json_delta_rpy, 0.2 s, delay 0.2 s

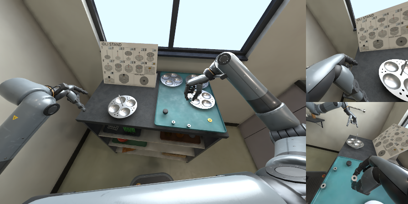R 489 -249 123, -36 9 -93, 43 90 -8, 4, tips 17 32 123, 25 60 124, 6 44 68, -13 41 60. L 498 316 150, 9 -29 -95, -95 -31 1, 70, tips 17 13 122, 29 -104 124, 6 -43 75, -13 -40 66. Base. Head -5 50. Camera 127 -7 545, 64 -6 -77, -9 -100 0

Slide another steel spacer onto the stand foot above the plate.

{"right": {"position": {"x": 7.2, "y": 43.6, "z": 13.2}, "rotation": {"roll": -0.3, "pitch": 0.2, "yaw": -1.8}, "grip": 0.00}}
